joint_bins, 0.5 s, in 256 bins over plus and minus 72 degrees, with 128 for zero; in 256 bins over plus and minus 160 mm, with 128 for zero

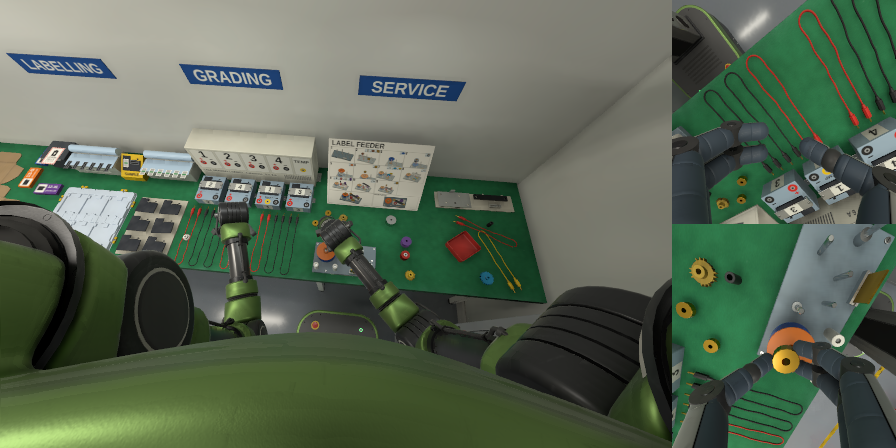R joints -42 0 88 -13 -49 -160, 429 64 122, 1 0 -100, -89 -45 -1, 18, tips 0 -18 144, 12 18 147, -12 17 146. L joints 19 -10 106 -22 -62 -145, 425 380 168, 0 0 -100, 65 76 0, 28, tips 0 23 129, 12 -22 131, -12 -22 130. Torso joints 827. Base. Camera 93 7 1010, 42 4 -91, 10 -100 0

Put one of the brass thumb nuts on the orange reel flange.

125 128 126 128 130 128 8 128 128 128 128 127 127 128 128 128 128 128 128 128 128 128 56 128 128 128 128 128 128 128 128 128 128 128 128 128
